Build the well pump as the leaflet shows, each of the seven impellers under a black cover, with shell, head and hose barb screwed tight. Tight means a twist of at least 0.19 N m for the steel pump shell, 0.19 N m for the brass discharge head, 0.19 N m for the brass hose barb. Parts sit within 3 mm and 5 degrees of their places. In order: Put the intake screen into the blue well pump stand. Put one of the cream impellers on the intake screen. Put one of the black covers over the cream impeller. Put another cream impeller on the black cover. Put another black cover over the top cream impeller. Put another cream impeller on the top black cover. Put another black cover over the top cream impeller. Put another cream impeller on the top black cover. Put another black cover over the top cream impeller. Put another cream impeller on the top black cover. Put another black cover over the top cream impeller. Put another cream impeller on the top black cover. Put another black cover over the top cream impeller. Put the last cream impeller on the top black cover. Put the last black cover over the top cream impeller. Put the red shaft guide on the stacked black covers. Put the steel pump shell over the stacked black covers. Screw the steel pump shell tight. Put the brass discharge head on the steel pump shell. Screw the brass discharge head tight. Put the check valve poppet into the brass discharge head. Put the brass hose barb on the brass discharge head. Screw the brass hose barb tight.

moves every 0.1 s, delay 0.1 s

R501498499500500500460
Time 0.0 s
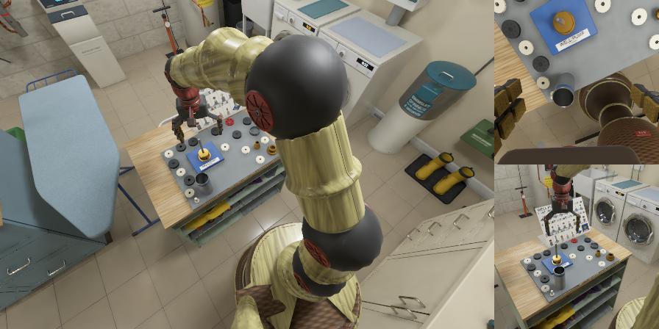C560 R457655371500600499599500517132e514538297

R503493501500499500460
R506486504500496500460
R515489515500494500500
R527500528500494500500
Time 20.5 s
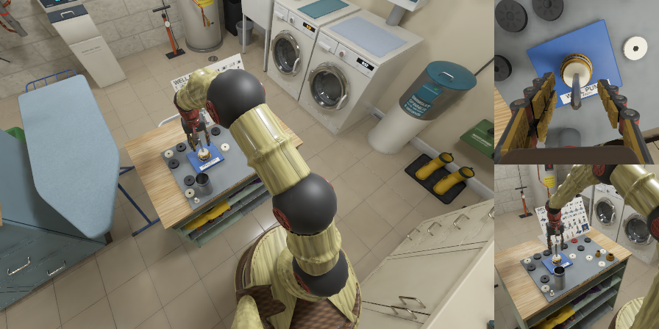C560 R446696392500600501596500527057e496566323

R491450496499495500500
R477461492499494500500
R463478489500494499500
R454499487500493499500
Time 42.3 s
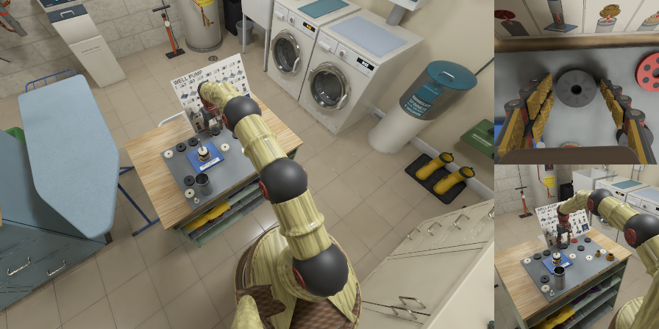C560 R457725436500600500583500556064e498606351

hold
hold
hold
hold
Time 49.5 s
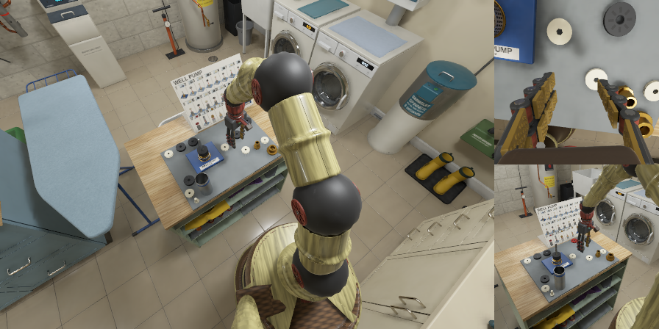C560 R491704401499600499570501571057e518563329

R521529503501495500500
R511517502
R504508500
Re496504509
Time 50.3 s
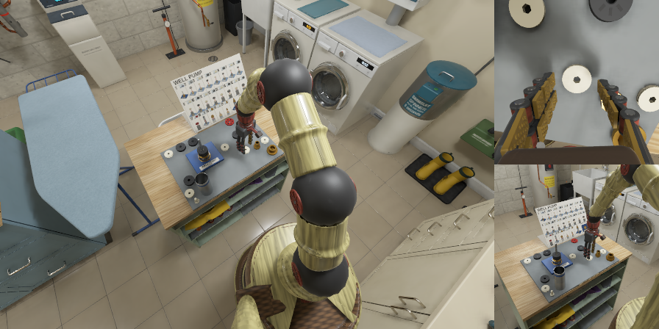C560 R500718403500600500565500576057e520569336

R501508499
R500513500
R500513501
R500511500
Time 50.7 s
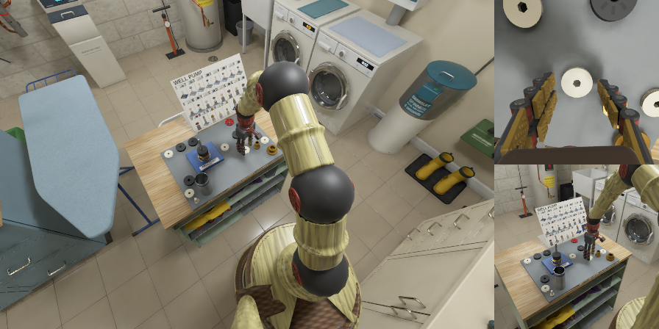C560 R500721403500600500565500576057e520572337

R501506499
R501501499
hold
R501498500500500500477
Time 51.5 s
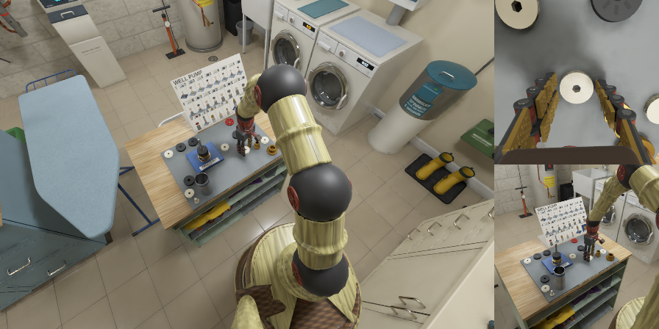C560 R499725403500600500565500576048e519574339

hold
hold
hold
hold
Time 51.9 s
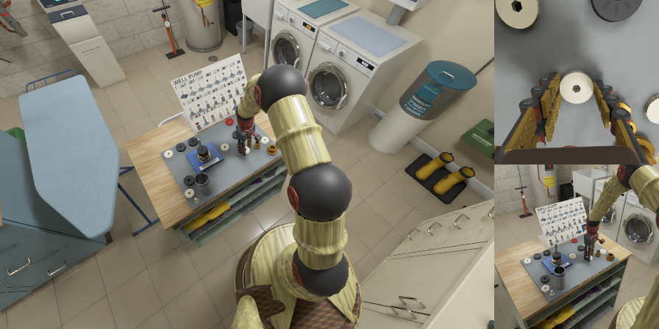C560 R499725403500600500565500576043e519574339

hold
hold
hold
R501494499
R499487498
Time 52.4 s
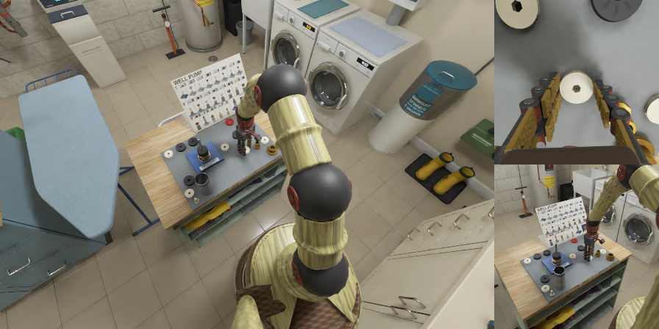C560 R499725403500600500565500576043e519574339

R490474497500499500500
R480464494500498500500
R470457492500497500500
R465456491499497500500
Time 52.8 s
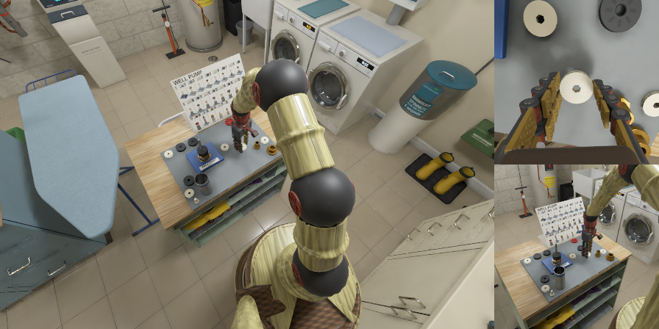C560 R493714402500600501564500577043e518569334

R462456491499498500500
R461457491499498500500
R461458490499497501500
R460458490500497501500
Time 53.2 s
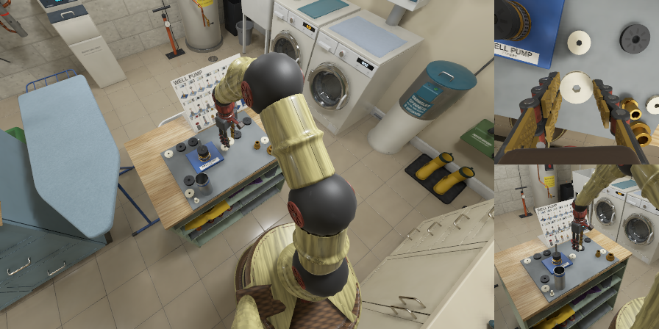C560 R478697399501600500561500579043e513561326

R459460490500498501500
R457462490500498500500
R454467489499498500500
R453474489499497501500
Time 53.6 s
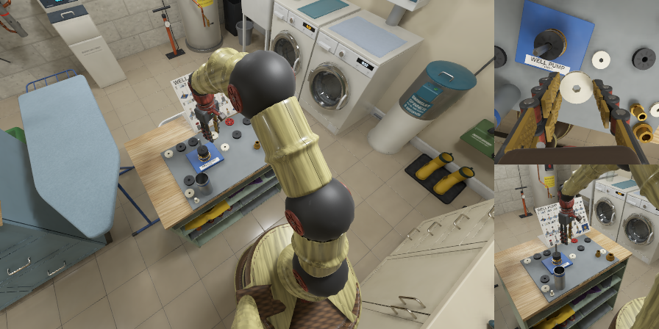C560 R460681395500600501558499581043e507555319

R464493491
R477509494500498501500
R490514496
R498507498
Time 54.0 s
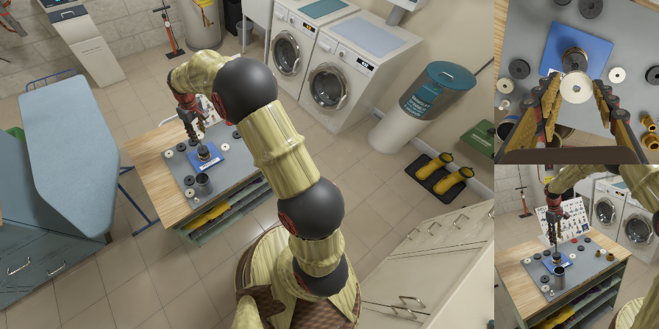C560 R446680393500600500556500583043e501557318

R502500499
hold
hold
hold
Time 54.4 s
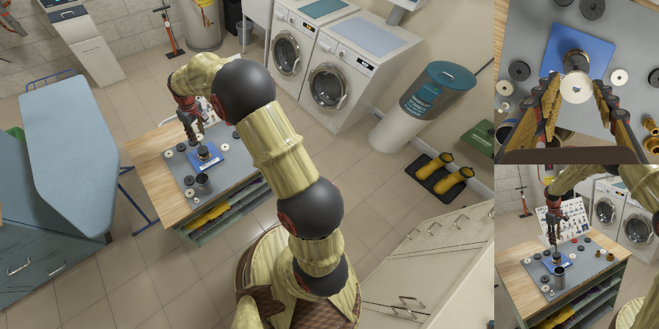C560 R446681392499600500556500583043e500558318

R501503500
R501506500500499500500
R501507499
R501505499
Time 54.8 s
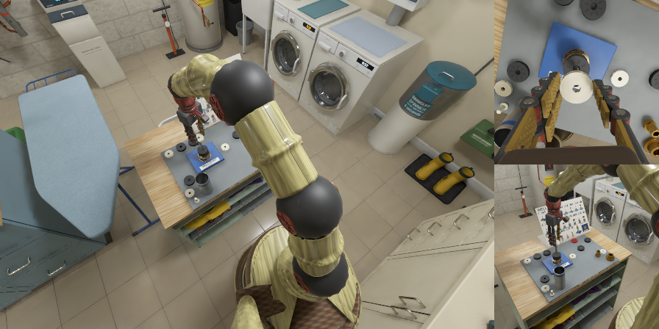C560 R446683392500600500555500583043e499559319

R501505499
R501506499
R501512499
R502519499
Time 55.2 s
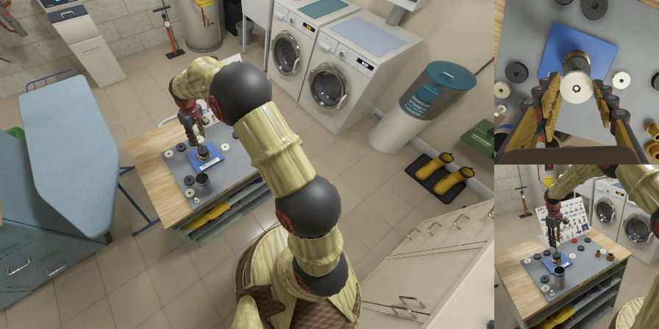C560 R445686393500600500555500583043e499560320

R502527499
R501531499
R501530499
R501522499
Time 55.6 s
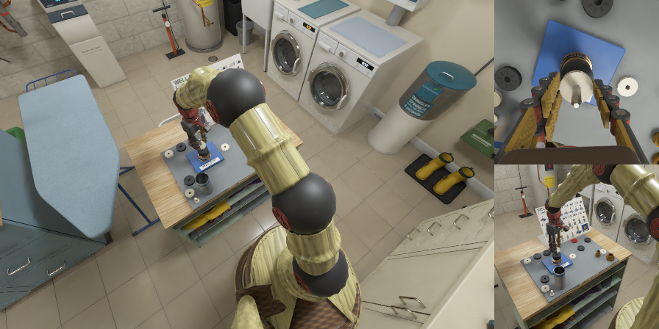C560 R446699392500600499555500583043e496566323

R502514499
R501507499501500500514
R501502499
hold
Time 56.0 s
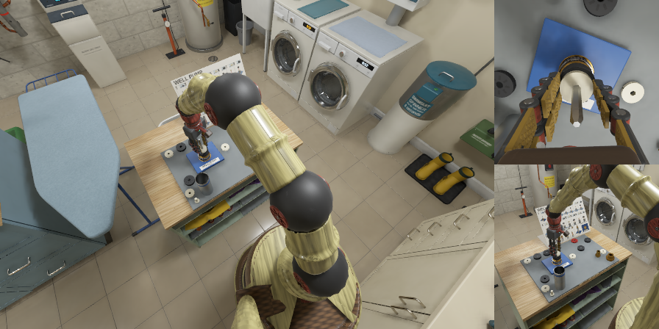C560 R446704392500600500555500583043e495569325

hold
hold
hold
hold
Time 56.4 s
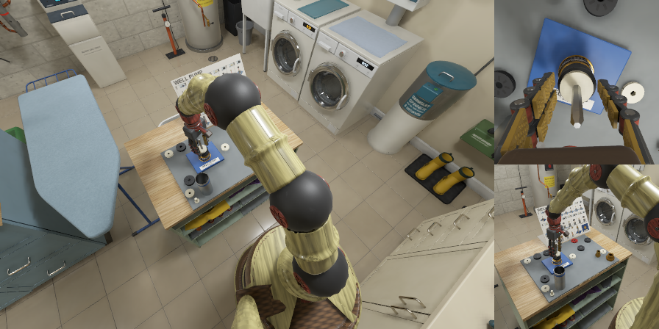C560 R446705392500600500555500583057e495569325

hold
R501493500
R502487499
R502477499
R502469499
R501461499
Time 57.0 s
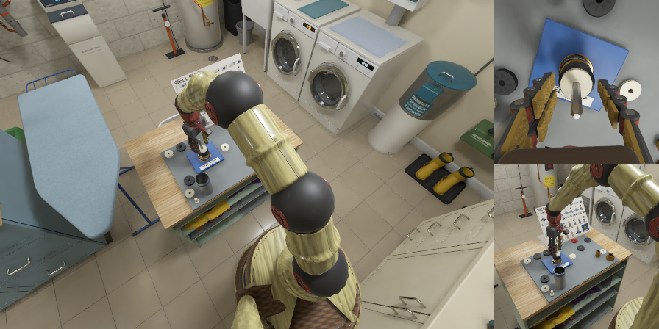C560 R446700392500600500555500583057e496567323

R503458500499501500508
R511457508499503500500
R522462518500506500500
R533479528500507500500
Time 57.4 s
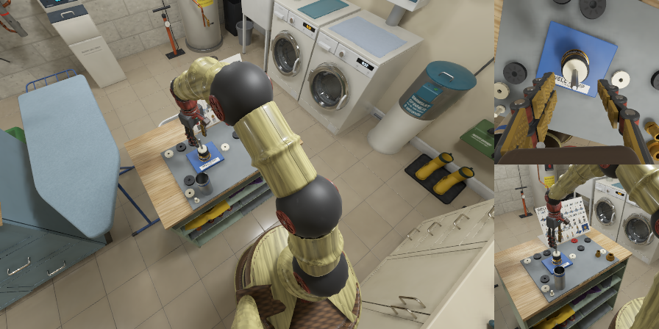C560 R446686393500600500556500583057e500560320

R540497534500508500500
R542512536499508500500
R541519535500508499500
R539524533500507499500
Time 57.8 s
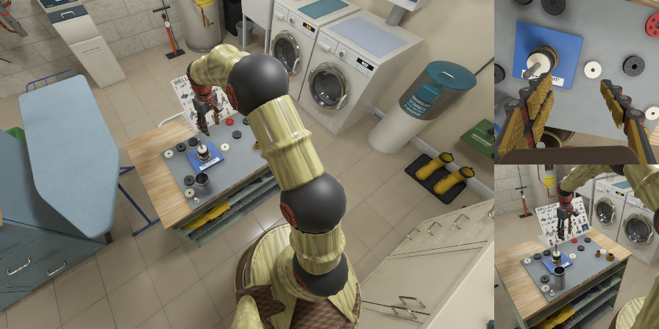C560 R462681407499600500565501576065e507561326

R537528531501507500500
R535532529501507500500
R533536527501508500500
R529541524501508500500
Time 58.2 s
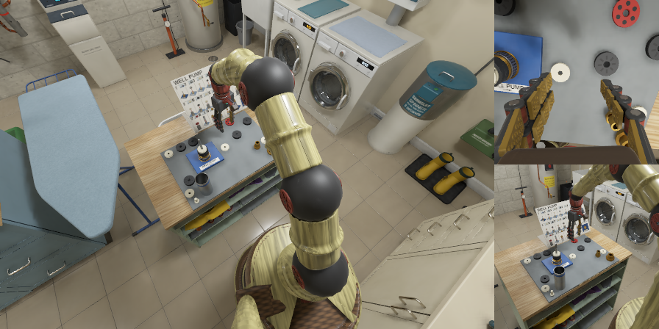C560 R477693420499600499573501568065e512569336

R524544520501508500500
R516541513501507500500
R509533506501507500500
R504519501
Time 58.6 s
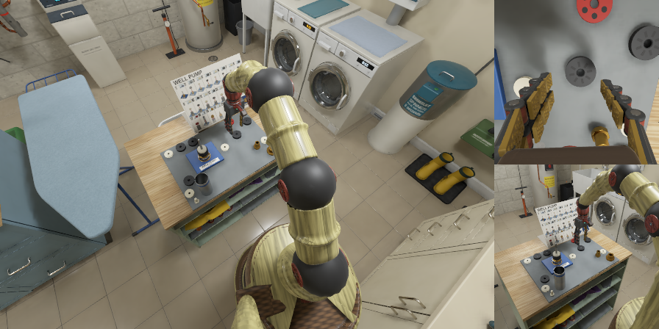C560 R486711428499600499580501560065e515582345

R502508499
hold
hold
hold
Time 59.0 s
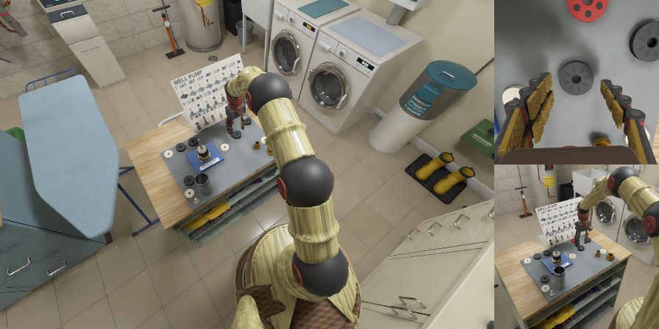C560 R487717429499600499582501557065e515585347

R500504500
R500510500
R500515500
R500515500
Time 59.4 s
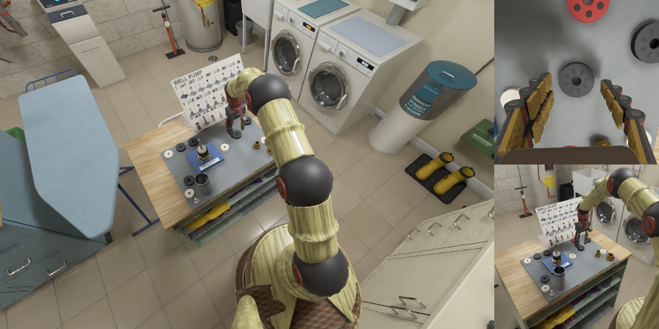C560 R487719429500600499582501557065e514587348

R501512499
R501506499501500500500
R501501499
hold
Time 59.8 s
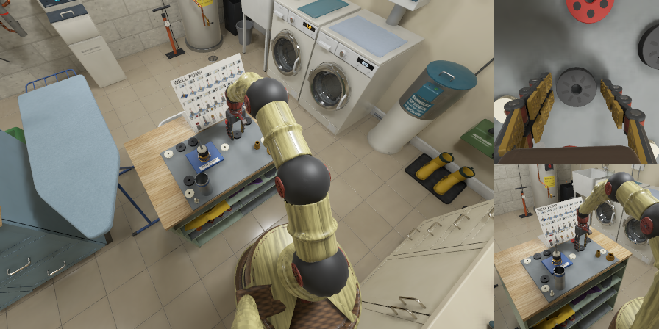C560 R487725429500600500582500557065e514591349

hold
R501499499500500500478
hold
hold
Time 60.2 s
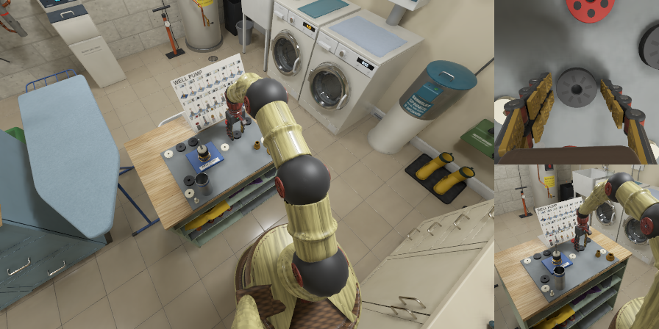C560 R487725429500600500582500557065e514591350

hold
hold
hold
hold
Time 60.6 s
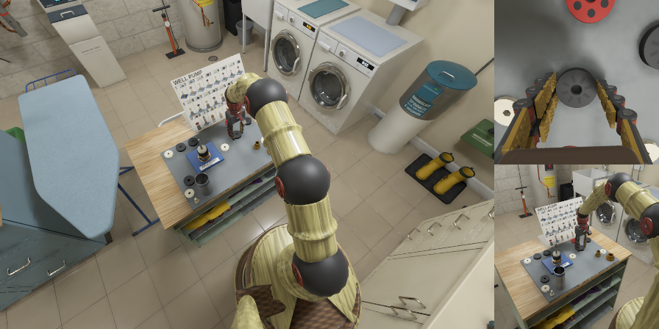C560 R487725429500600500582500557053e514591350

hold
hold
hold
hold
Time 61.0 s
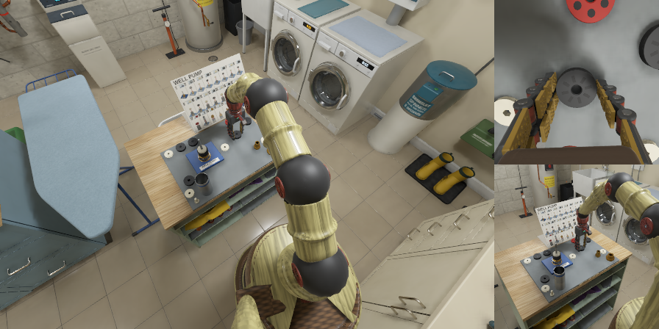C560 R487725429500600500582500557052e514591350

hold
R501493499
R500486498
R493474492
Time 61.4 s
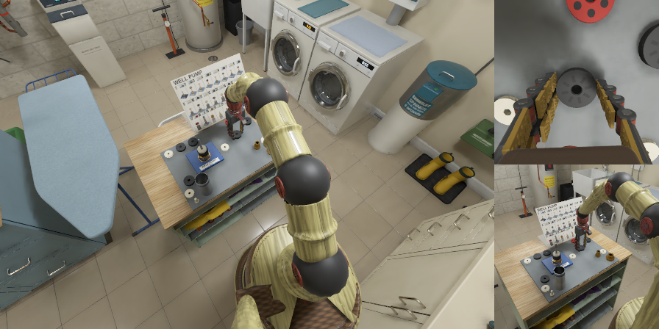C560 R487724429500600500582500557052e514591349

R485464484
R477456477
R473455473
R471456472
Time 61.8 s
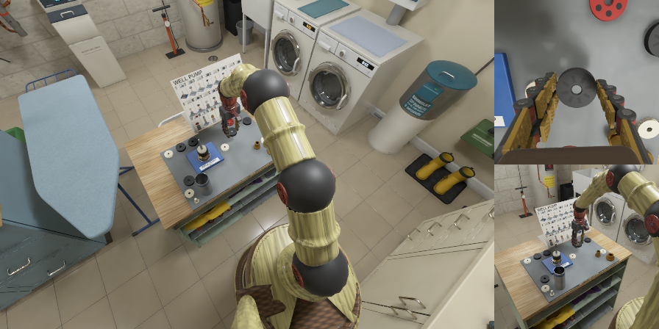C560 R480709423500600501582500557052e512580343

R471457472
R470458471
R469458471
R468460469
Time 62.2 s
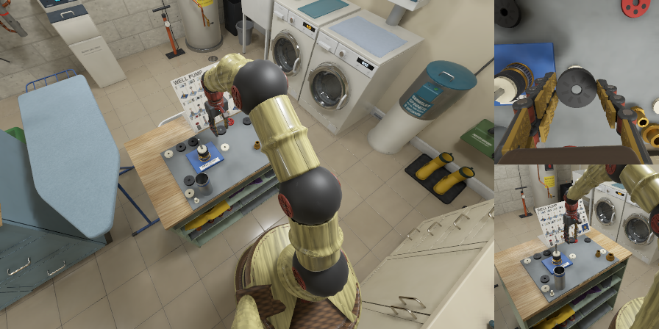C560 R467692411500600501582499557053e508568332

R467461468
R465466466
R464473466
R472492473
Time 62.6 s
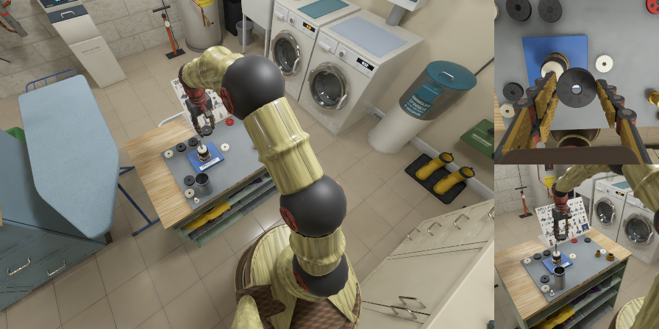C560 R453678399500600501582499557052e504559321

R482509482
R492514492
R498508498
hold
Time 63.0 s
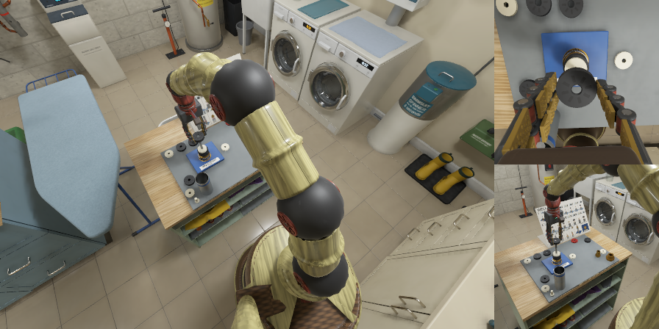C560 R446681393501600500582500557052e500559318

hold
hold
hold
R501503499
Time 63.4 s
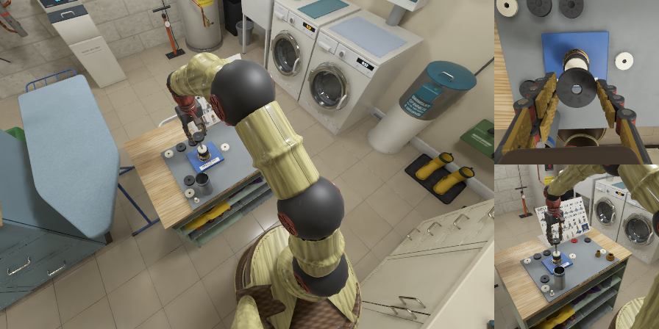C560 R446681392500600500582500557052e500559318

R501506499
R501507499
R501505499
R502505499
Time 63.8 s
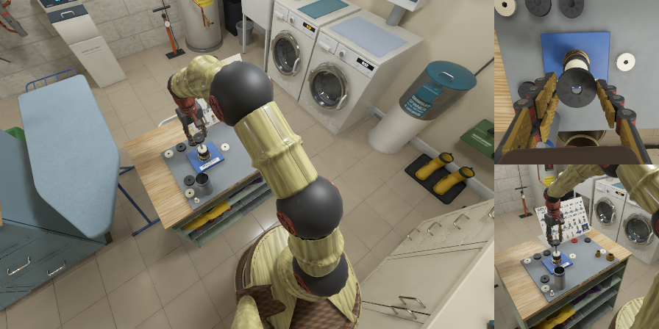C560 R445684392500600500582500557052e499560319

R502506499
R502512499
R501519499
R501527499
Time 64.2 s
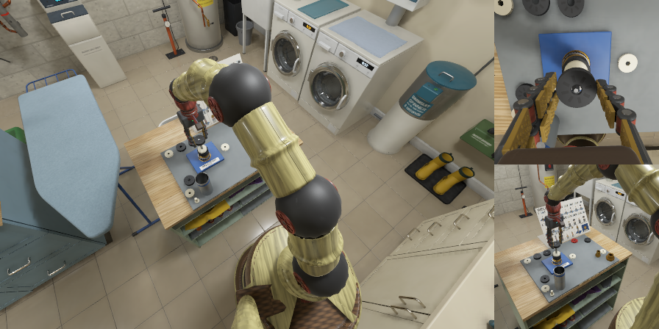C560 R446688392500600500582500557052e498561320

R501531499
R501529499
R501523499
R502513499
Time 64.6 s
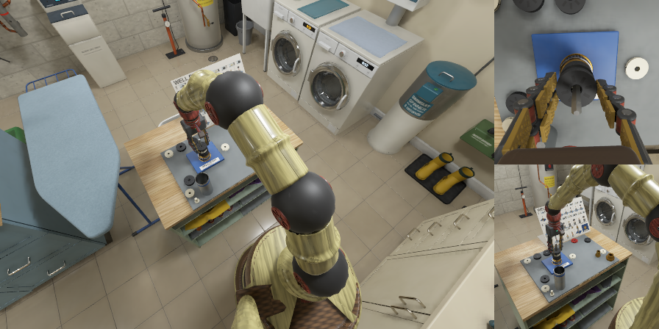C560 R446701392501600500582500557052e496567324

R502507499500500501513
R501502499
hold
hold
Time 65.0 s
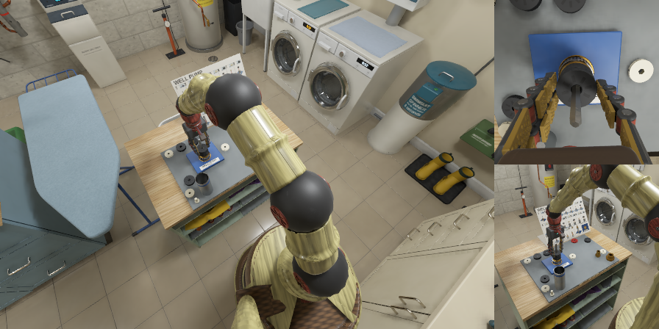C560 R446704392500600500582500557052e495570325

hold
hold
hold
hold
R501493499
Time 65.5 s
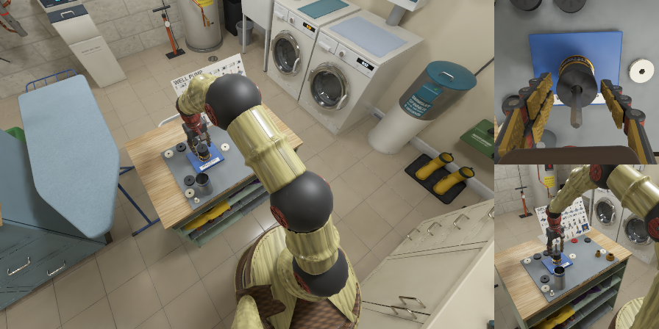C560 R446705392500600500582500557065e495570325

R501487499
R501477499
R502469499
R502462499
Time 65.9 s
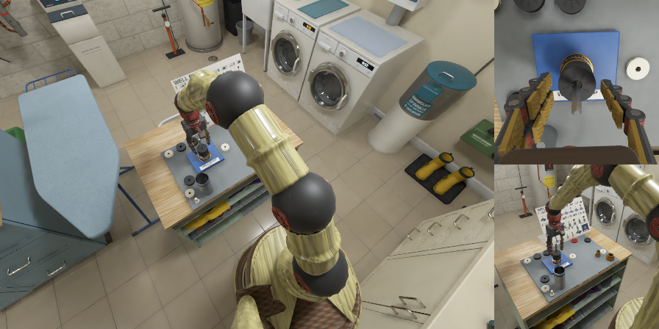C560 R446699392500600500582500557065e496567324

R500458499500501500492
R489459500500504500500
R476462502500508500500
R462480503500510499500
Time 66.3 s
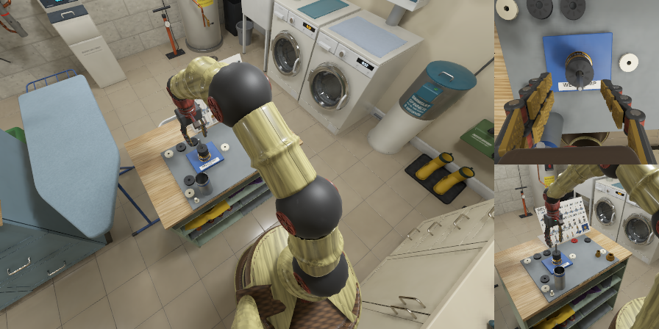C560 R442682393499600500585500553065e498560319

R453499504500511500500
R450515504500510500500
R452521505500510501500
R456527503500510501500
